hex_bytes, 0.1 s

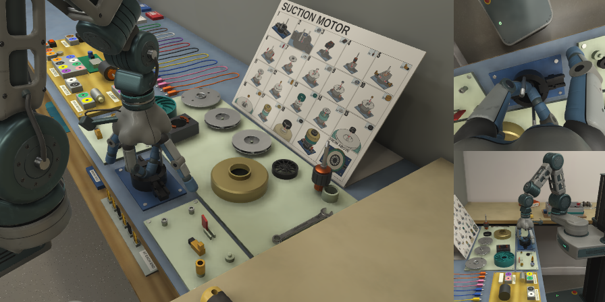R -157 521 656, 0 100 0, 45 -1 89, 0, tips 0 -7 156, 98 0 155, 0 6 156, -104 0 153. Base. Camera 1349, 1 58 81, 100 -1 0

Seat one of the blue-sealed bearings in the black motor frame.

7FE7FD7DD800800800FF38007EA8168278007F98008288227EA8007EC800800800
